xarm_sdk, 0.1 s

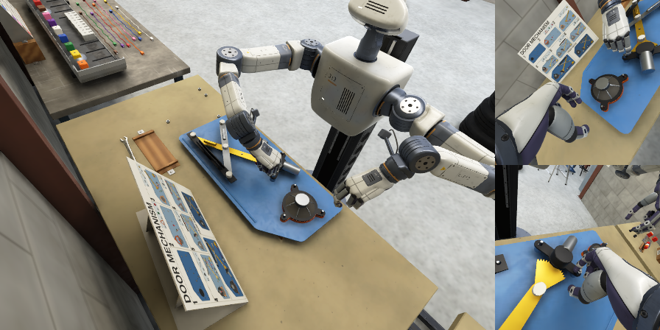R 476 20 66, -1 -2 -100, -55 84 -1, 16, tips 15 26 124, 20 70 126, 6 44 74, -10 40 66, -21 39 59. L 417 296 165, 0 0 -100, -91 42 -1, 47, tips 15 -16 124, 24 -78 125, 6 -78 125, -10 -41 66, -21 -39 60. Base. Camera 946 421 826, -43 -47 -77, -78 62 6
right.set_servo_cartesian([476.2, 19.6, 66.1, -179.6, -1.2, -146.8])
right.set_gripper_position(138)
right.move_thumb(15.0, 26.3, 124.4)
right.move_index(20.0, 70.2, 125.9)
right.move_middle(6.0, 43.6, 74.3)
right.move_ring(-10.0, 40.3, 66.0)
right.move_little(-21.1, 38.8, 59.3)
left.set_servo_cartesian([417.4, 296.2, 165.1, -179.7, 0.0, -115.1])
left.set_gripper_position(412)
left.move_thumb(15.3, -16.1, 124.4)
left.move_index(23.9, -77.6, 125.3)
left.move_middle(6.3, -77.6, 125.3)
left.move_ring(-9.8, -40.6, 65.8)
left.move_little(-21.1, -38.8, 60.0)
base.move(0.0, 0.0, 0.0)

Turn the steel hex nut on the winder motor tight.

right.set_servo_cartesian([491.1, 24.9, 64.1, -179.7, -0.1, -148.3])
right.set_gripper_position(165)
right.move_thumb(15.1, 26.2, 124.4)
right.move_index(13.0, 76.3, 126.2)
right.move_middle(5.7, 43.8, 73.4)
right.move_ring(-10.1, 40.1, 65.7)
right.move_little(-20.8, 38.8, 59.3)
left.set_servo_cartesian([421.3, 299.0, 162.2, -179.9, -0.3, -115.1])
left.set_gripper_position(410)
left.move_thumb(15.4, -16.2, 124.4)
left.move_index(23.9, -77.5, 125.3)
left.move_middle(6.4, -77.5, 125.3)
left.move_ring(-9.8, -40.7, 65.8)
left.move_little(-20.9, -38.7, 60.0)
